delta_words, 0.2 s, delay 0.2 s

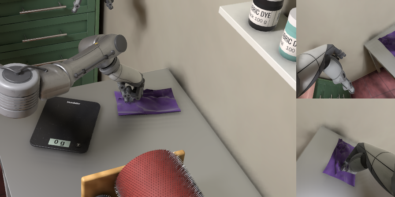R 33 1025 1175, 3 100 0, 100 -3 8, 0, tips 17 43 135, 18 57 136, 7 47 76, -11 44 68. L -108 843 1412, 0 100 0, -89 0 -45, 104, tips 9 10 133, 25 -112 135, 6 -113 135, -11 -113 131. Camera 1047, 6 65 75, 100 -9 0

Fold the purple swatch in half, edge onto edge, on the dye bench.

R left 9 up 18 away 11t501511496i501489496m500500495r500501495 L right 0 tipaway 0
